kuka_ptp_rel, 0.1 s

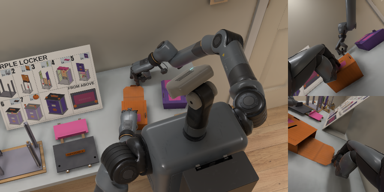R joints 87 33 -133 69 30 28 73, 605 -21 17, -11 13 -99, 38 92 8, 0, tips 23 44 81, 24 48 124, 6 44 75, -13 40 67. L joints -24 35 -38 116 -80 -18 96, 418 71 56, 60 -23 -77, -72 27 -64, 0, tips 23 -43 81, 23 -47 124, 6 -44 75, -13 -41 67. Torso joints 682. Camera -444 333 1526, 53 -19 -83, -35 -94 0

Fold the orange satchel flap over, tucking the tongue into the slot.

R: PTP_REL {A1 0.85, A2 0.63, A3 0.10, A4 1.41, A5 -0.23, A6 -0.53, A7 0.30}
L: PTP_REL {A1 -0.02, A2 0.01, A3 0.02, A4 0.01, A5 -0.04, A6 0.01, A7 0.05}
